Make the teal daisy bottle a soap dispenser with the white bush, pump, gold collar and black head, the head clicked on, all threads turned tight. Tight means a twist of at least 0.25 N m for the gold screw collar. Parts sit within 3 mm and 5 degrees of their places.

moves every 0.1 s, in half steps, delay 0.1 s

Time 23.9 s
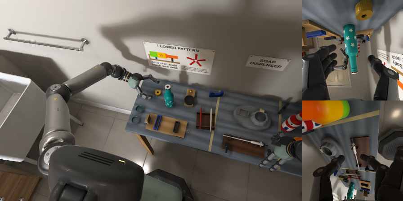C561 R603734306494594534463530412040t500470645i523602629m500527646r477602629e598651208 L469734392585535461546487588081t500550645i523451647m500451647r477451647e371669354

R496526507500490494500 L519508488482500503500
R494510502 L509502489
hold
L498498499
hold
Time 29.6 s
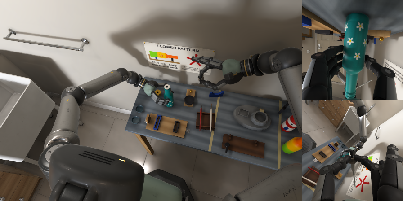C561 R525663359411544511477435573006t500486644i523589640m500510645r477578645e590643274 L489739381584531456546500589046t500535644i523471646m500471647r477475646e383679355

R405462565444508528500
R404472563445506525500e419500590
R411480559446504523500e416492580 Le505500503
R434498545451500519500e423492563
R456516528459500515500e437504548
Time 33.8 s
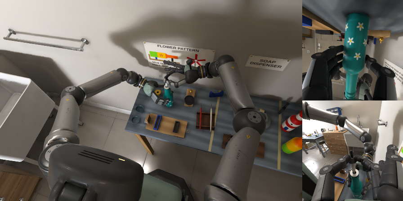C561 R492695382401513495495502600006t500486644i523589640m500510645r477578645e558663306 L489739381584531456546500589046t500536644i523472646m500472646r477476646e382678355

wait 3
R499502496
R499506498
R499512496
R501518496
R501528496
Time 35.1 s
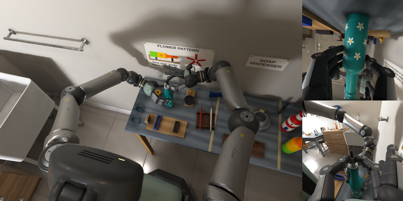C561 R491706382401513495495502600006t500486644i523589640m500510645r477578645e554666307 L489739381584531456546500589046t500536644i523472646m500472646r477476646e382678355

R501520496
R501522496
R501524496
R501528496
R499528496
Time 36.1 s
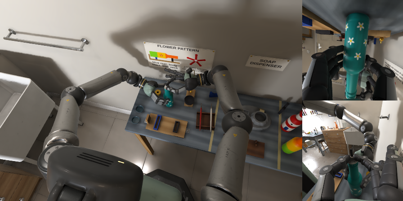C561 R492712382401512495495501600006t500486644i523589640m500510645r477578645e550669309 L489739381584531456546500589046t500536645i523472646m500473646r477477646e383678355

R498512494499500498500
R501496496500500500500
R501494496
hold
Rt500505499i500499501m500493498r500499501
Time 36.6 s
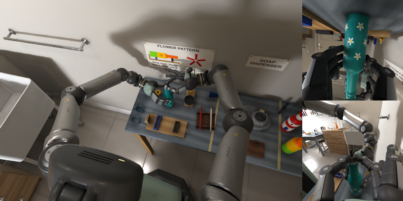C561 R492711382401512495495501600006t500486644i523589640m500510645r477578645e551668308 L489739381584531456547500589046t500536644i523472646m500472646r477476646e383678355

Rt500502499m500497499r500501500
Ri500502499r500503499
Rt500503499i500503498r500504498
Rt500500501i500502498m500499500
Rt500487505i500497501m500513505r500499500
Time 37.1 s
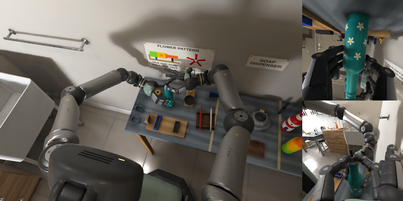C561 R492711382401512495495501600007t500486644i523590640m500510645r477581644e552668308 L489739381584531456546500589046t500536644i523472646m500472646r477476646e382678355

Rt500465508i500493504m500535507r500495502
Rt500449503i500488506m500548504r500493503
Rt500453497i500488505m500540499
Rt500468494i500491504
Rt500482495m500520495
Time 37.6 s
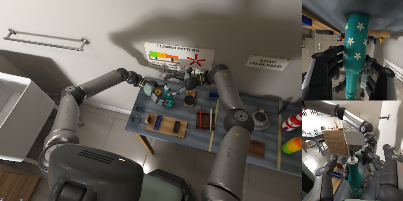C561 R492711382401512495495501600094t500443651i523578645m500554652r477576646e552668308 L489739381584531456546500589046t500536644i523472646m500472646r477476646e382678355

Rt500491496
Rt500494497
Rt500496498 Lt500483497i500509498m500510498r500508498
Rt500498499 Lt500501500i500501500m500501500r500501500
Li500499500m500499500r500499500
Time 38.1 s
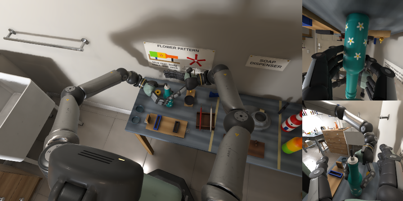C561 R492711382401512495495501600126t500425645i523574647m500574647r477575646e552668308 L489739381584531456546500589046t500536645i523472646m500472646r477476646e382678355

Rr500499500
Lt500499500i500499500m500499500r500499500
Lt500500499i500499500m500499500r500499500
Lt500504500i500495500m500495500r500495500
Lt500508500i500489500m500489500r500486500
Lt500512500i500487500m500487500r500481500
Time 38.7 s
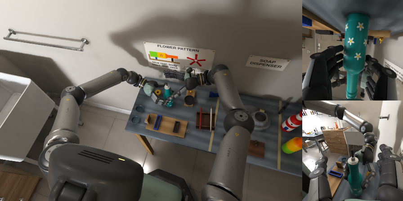C561 R492711382401512495495501600126t500424645i523574647m500574647r477574646e552668308 L489739381584531456546500589055t500541644i523468647m500468646r477472647e382678355

Lt500508500i500490500m500489500r500486500
Lt500504500i500494500m500494500
Lt500499500
L490494503
L472488513t500498500
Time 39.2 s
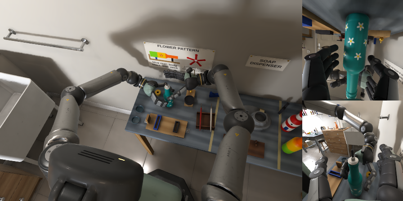C561 R492711382401512495495501600126t500424645i523574647m500574647r477574646e552668308 L488739381584531456546500589075t500549645i523456647m500456646r477456647e382678355

L453480523t500498500
L439474531
L451478538
L485488538
L514496531
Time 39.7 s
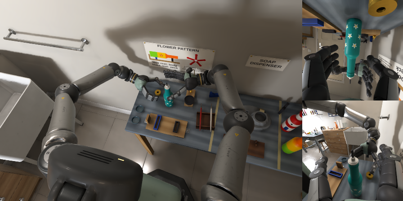C561 R491711382401512495495501600126t500424645i523574647m500574647r477574646e552668308 L476735390584531456546500589073t500547645i523455647m500456646r477456647e379673356

L522498523
L515500508
L506498500
hold
hold
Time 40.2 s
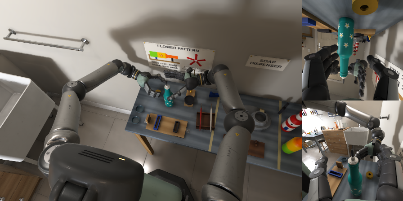C561 R492711382401512495495501600126t500424645i523574647m500574647r477574646e552668308 L480735395584531456546500589073t500547645i523455647m500456646r477456647e386673358

hold
hold
hold
L503498495
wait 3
Lt500501501i500497500m500498501r500496500
Lt500508503i500487500m500491502r500486500
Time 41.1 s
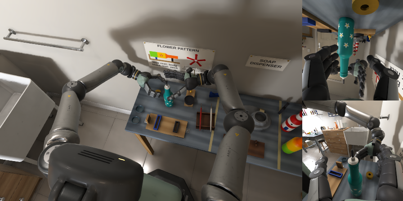C561 R492711382401512495495501600126t500424645i523574647m500574647r477574646e552668308 L480735395584531456546500589073t500547645i523455647m500456646r477455647e386673358

Lt500519503i500465496m500481502r500465496
Lt500521501i500456490m500476500r500455488
Lt500518499i500462486m500480498r500463486
Lt500514497r500476487
Li500488491r500488492
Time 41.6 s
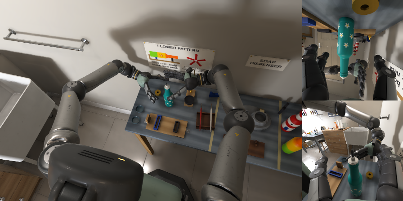C561 R492711382401512495495501600126t500424645i523574647m500574647r477574646e552668308 L480735395584531456546500589123t500569647i523408637m500429647r477407636e386673358

Li500492494r500493495
hold
R511494496506500500500t500504500i500496500m500497500r500496500 Lt500497500m500503500
R535486498516500499500t500507500i500493500m500493500r500493500 L501498496501500502500t500493500m500507500
R549482495539500498500t500510500i500490499m500490499r500490500 L503496497502500506500t500490500m500509500
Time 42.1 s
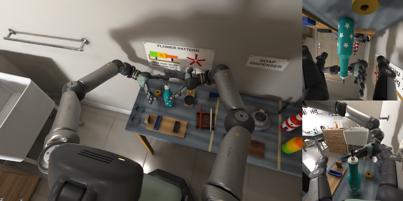C561 R494711382401512495495497600126t500427645i523572647m500572647r477571647e552668308 L480735395584531456546500589126t500573645i523397629m500429647r477398629e386673358

R546484494567500494500t500511500i500490499m500490499r500490500 L503494497504500511500t500489499m500510499
R538490493581498492500t500509500i500490500m500490500r500490500 L501494496507498523500t500491499m500510499
R528498489579494491500t500508500i500490500m500490500r500490500 L499494496511498534500t500492500m500510500
R519506486570490489500t500506500i500489500m500489500r500489500 L498490499512498540500t500494500m500510500
R512512486563488487500t500506500i500495500m500496500r500495500 L496490501513496544500t500494500m500511500
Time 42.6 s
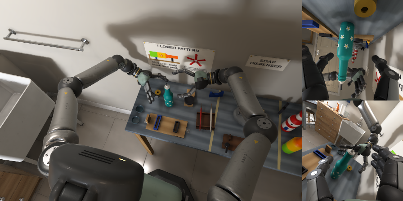C561 R504709381402520502489439578097t500440645i523555647m500555647r477555647e566665300 L480734395577550459545504589097t500560645i523397629m500445647r477397629e385666359

R511522482565488486500t500507500i500495500m500496500r500496500 L494492502513494544500t500493500m500512500
R514528477573490484500t500502500i500499500m500499500r500499500 L495492504515494543500t500493500m500505500
R517534472578490480500i500496500m500496500r500496500 L494494506515494541500t500492500m500505500
R518540469585490476500t500499499i500499500m500499500r500499500 L492492509517492541500t500491500m500504500
R514542471589488475500t500503499i500499500m500499500r500499500 L490494509516492539500t500491499
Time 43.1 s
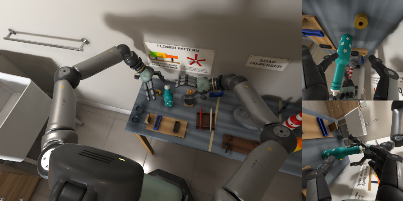C561 R508717377406532510470407520087t500445646i523549647m500550647r477549647e576663291 L477734397552581472537508593076t500550645i523397629m500456646r477397629e389652362

R511540474588486473500t500502500i500499500m500499500r500499500e532486461 L490496509516492537500t500495500i500501501m500512499r500502502
R506536477587484471500t500507500i500497500m500497500r500497500e525482471 L490498509515492535500t500503500i500500499m500501500r500501500
R502532480587484471500t500503500i500501500m500499500r500501500e520490475 L490500507515492535500t500501500
R498528486587482471500i500501500r500501500e513500481 L492502507515494535500t500497500r500499499
R495526489587482469500m500501500e507500489 L491506505517496535500i500498498r500498498
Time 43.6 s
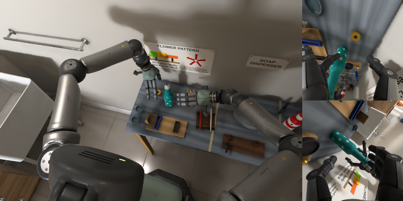C561 R510728371414540530450441436081t500449645i523549647m500548647r477549647e587659279 L474734400519598490526505596068t500546645i523401632m500460646r477401632e404641363

R486524496582482467500 L492514502516496531500i500498498
R476518503573482465500 L496524499511496524500r500496496
R471514509554484471500 L498530499509496516500r500497497
R474510510528492483500 L498528499505498509500i500498498r500497498
R481508506 L497520497
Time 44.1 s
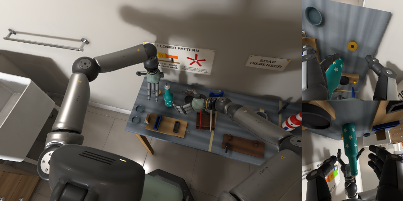C561 R505733372419541542453497412082t500449645i523549647m500549647r477549647e586658280 L473740401500600500522500597066t500543645i523402633m500460646r477401632e414641363

R490502501502500499500 L499508496r500496496
Li500497498r500498498
hold
Li500496497
Li500496496
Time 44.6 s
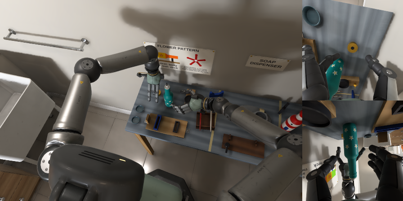C561 R504734373419541543453500412082t500449645i523549647m500549647r477549647e585659282 L473742401500600500522500597065t500543645i523401633m500460646r477398629e416643363

hold
Li500497497
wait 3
L498498499
R498498501 L496498499
R499498502 Li500496496
hold
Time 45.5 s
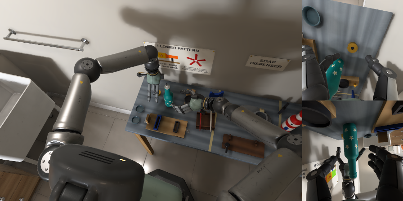C561 R504734373419541542453500412082t500449645i523549647m500549647r477549647e585659282 L472742401500600500522500597065t500543645i523400632m500460646r477398629e415643363

hold
hold
R483506507t500504500i500496500m500497500r500497500 L499516496t500497500i500497497m500504500
R468512518t500505500i500495500m500495500r500495500 L499536496t500493500m500507500
R461514522t500505500i500495500 L497546497t500490500m500510500
R460512525i500495500m500495500r500495500 L497546497t500494500m500505500
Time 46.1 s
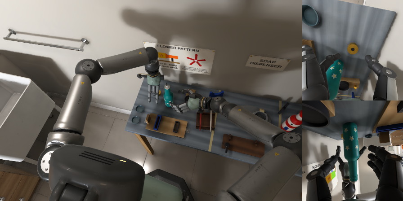C561 R500736375419541542454500411077t500452645i523546647m500546647r477547647e582661285 L472746401500600500522500597060t500541645i523401632m500463647r477398629e416645363

R462512520i500495500m500495500r500495500e470512532 L496542495t500495500m500505500
R467512514t500502500i500495500m500495500r500495500 L499534496t500497499m500504499
R478508511t500503500i500495500m500495500r500495500 L499524496t500487497i500498499m500520495r500503503
R485506507t500504500i500495500m500495500r500495500 L499514498t500497500i500496497m500501500r500499500
R492502502t500505500i500495500m500495500r500495500 L499506498t500490498i500498498m500511497r500502502
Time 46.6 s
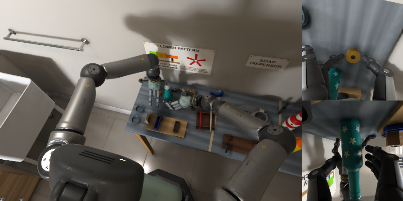C561 R491739381419541542454500411067t500455645i523539647m500539647r477540647e576664291 L472756401500600500522500597039t500531644i523401632m500474645r477398630e418652362

Rt500505500i500495500m500495500r500495500 Lt500502501i500498498m500492502r500499499
Rt500505500i500495500m500495500r500495500 Lt500503501i500498498m500492502
Rt500505500i500495500m500495500r500495500 Lt500504501i500496496m500491502
Rt500505500i500495500m500495500r500495500 Lm500497501r500498498
Rt500505500i500495500m500500499r500495500 Lt500501500m500501500
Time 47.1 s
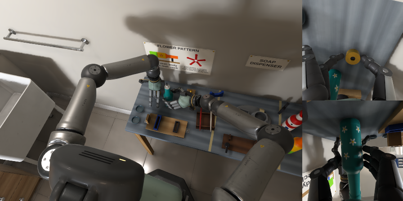C561 R491740382419541542453500412054t500462645i523532647m500533647r477533647e575665292 L472757401500600500522500597043t500530645i523400632m500470647r477399631e418652362

Rt500501500i500495500m500501500r500495500 Lt500498500i500498498
Ri500499500m500499500r500499500 L499498498502498499500t500495500m500506500
Rt500513497i500494498m500492499r500494498 Lt500495500r500498498
Rt500526493i500488497m500486497r500488497 Lt500495500i500497497m500506500
Rt500534488i500483495m500483495r500484495 Lt500495500m500506500
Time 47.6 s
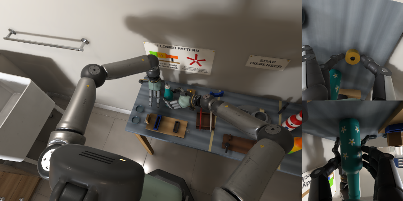C561 R491740382419541542453500412050t500463645i523529647m500531647r477529647e575665292 L472757401500600501522499598037t500528645i523401632m500473647r477399631e417652362

Rm500483496 Lt500499500m500503499r500498498
Ri500482495m500482495r500483495 Lt500495498i500498498m500508497r500499499
Lt500491497i500501501m500514495r500502502
Lt500489496i500504503m500517494r500505504
L499494496i500505504m500516495r500507505
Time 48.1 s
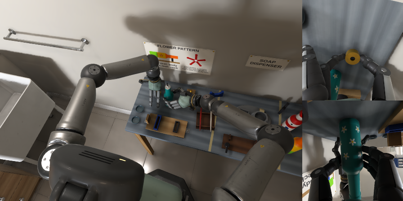C561 R491740382419541542453500412047t500466644i523529646m500530646r477528646e575665292 L472757401500600501522499598032t500526645i523402634m500476646r477401632e417652362

L499470496t500489497i500506504m500517495r500507505
L499440498500498500500i500506504r500507505
L496408495499492498500i500505503r500507504e484448501
L492386488501482496500i500506504r500507504e466432500
L489374476500462494500i500506504r500505503e449430497
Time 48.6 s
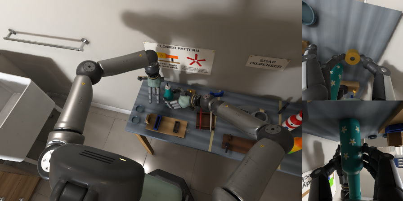C561 R491740382419541542453500412047t500466644i523529646m500530646r477528646e575665292 L472746401501600501519499598032t500525644i523410639m500476646r477411640e414645363

L484376467500446492500r500506503e445428492
L486380462501436491500i500502501e445420483
L492380461501428491500e458416477
L509386460498422492500r500503501e485418473
L526390461498416494500e515414468
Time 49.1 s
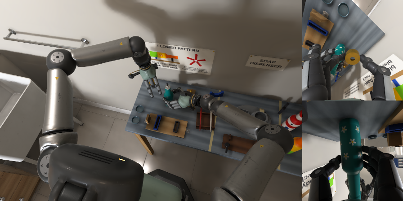C561 R490740382419541542453500412047t500466644i523529646m500530646r477528646e575665292 L469712393508600505468498595032t500525645i523416643m500476646r477419644e398623359

L545400463498412501500i500501500r500502501e551416463
L560412465497412503500e581426463
L574428469493410504500i500502501e600444463
L573452473487412504500i500504502e606462463
L559490480486422502500e587488476
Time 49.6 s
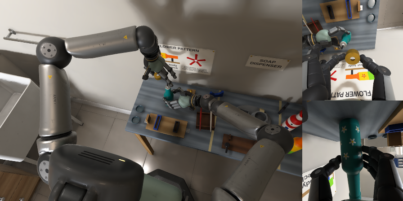C561 R491740382419541542453500412047t500466644i523529646m500530646r477528646e575665292 L482687383503600508409500541032t500525645i523417643m500476646r477422645e412602349

L536522489490440501500e556518498
L513534496494466500500
L501530498498486499500
L497514497
hold
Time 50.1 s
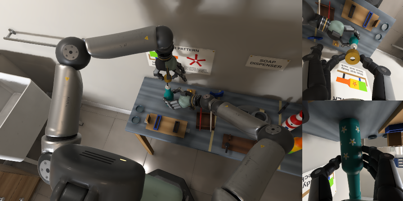C561 R491740382419541542453500412047t500466644i523529646m500530646r477528646e575665292 L492690381500600500400500496032t500525645i523421645m500476646r477422645e425604348

L497498497
hold
hold
hold
hold
L494520502
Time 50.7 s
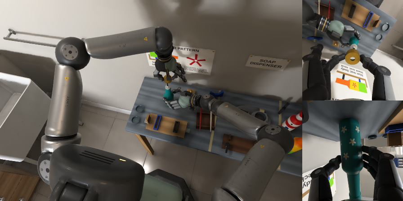C561 R491740382419541542453500412047t500466644i523529646m500530646r477528646e575665292 L491691380500600500400500496032t500525645i523421645m500476646r477422645e424604348

L491540505501500502500
R498498499 L491548505
L495546504
L498538499
L497532497
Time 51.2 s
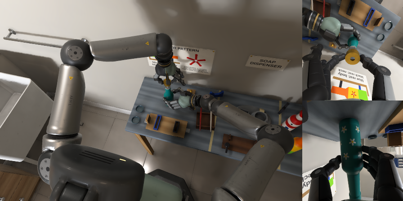C561 R491740382419541542453500412047t500466644i523529646m500530646r477528646e575665292 L490702382499600500400499496032t500525645i523421645m500476646r477422645e424609351

L499524496
L499518498
L499510498
L497506497
hold
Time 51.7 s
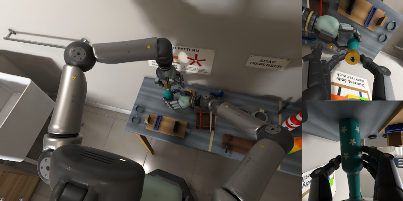C561 R491740382419541542453500412047t500466644i523529646m500530646r477528646e575665292 L490708382500600500400500496032t500525645i523421645m500476646r477422645e424613353

hold
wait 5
L498502499
L498506499
L498510499
L498512499
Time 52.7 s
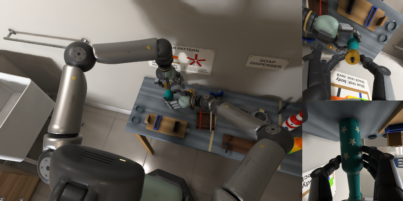C561 R491740382419541542453500412047t500466644i523529646m500530646r477528646e575665292 L490709382500600500400500496032t500525645i523421645m500476646r477422645e424614353

L499510498
L499508498500506500500e508500498
L498504499500532500500
L497504497500562500500
L499504498502588499500
